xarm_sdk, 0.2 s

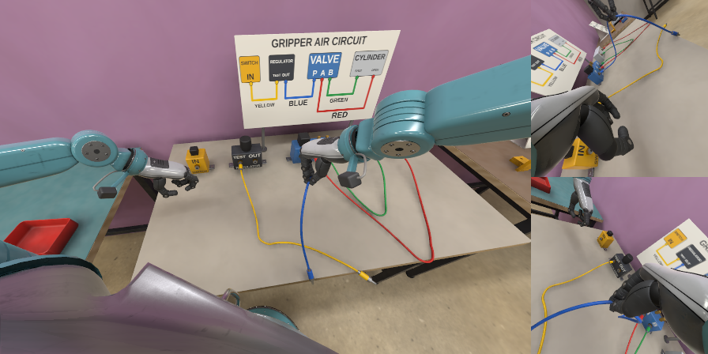R 429 27 1077, 0 -1 -100, 54 84 0, 0, tips 14 41 125, 22 49 125, 3 47 124. L 329 372 979, -1 0 -100, -73 68 0, 9, tips 18 -30 106, 18 -65 107, 7 -43 74. Base. Head 21 49. Camera 126 28 1406, 62 24 -75, 36 -93 0
right.set_servo_cartesian([428.5, 27.0, 1077.0, -179.8, 0.3, 147.0])
right.set_gripper_position(0)
right.move_thumb(14.2, 41.0, 124.6)
right.move_index(21.8, 49.3, 125.4)
right.move_middle(2.9, 46.8, 123.8)
left.set_servo_cartesian([329.5, 371.5, 978.7, 179.8, -0.3, -133.0])
left.set_gripper_position(82)
left.move_thumb(18.1, -29.6, 105.8)
left.move_index(17.7, -64.7, 107.3)
left.move_middle(6.6, -43.0, 73.6)
base.move(0.0, 0.0, 0.0)
head.move(21.0, 48.8)

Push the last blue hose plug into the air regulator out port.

right.set_servo_cartesian([424.3, 35.2, 1073.0, -180.0, -0.1, 136.5])
right.move_thumb(20.1, 77.7, 104.7)
right.move_index(17.9, 24.2, 111.9)
right.move_middle(4.9, 37.6, 118.5)
left.set_servo_cartesian([329.4, 371.5, 979.0, 179.8, -0.2, -133.0])
left.set_gripper_position(85)
left.move_thumb(18.2, -29.1, 105.8)
left.move_middle(6.6, -43.2, 73.4)
base.move(0.1, 0.0, 0.0)
head.move(20.8, 48.8)
